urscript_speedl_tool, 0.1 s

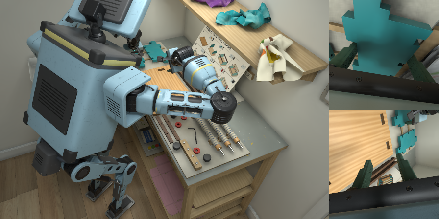R 41 786 1095, -29 71 65, -29 -71 64, 50. L -179 958 1397, -14 94 31, -91 0 -41, 100. Base. Camera 992, 2 71 70, 100 -3 0

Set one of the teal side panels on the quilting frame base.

speedl(in_tool([0.000, 0.000, 0.000, 0.00, 0.00, 0.00]), a=5) # right
rq_move(139) # right
speedl(in_tool([-0.025, 0.001, -0.097, 0.00, 0.00, 0.00]), a=5) # left
rq_move(47) # left
set_base([0.000, 0.000, 0.00])
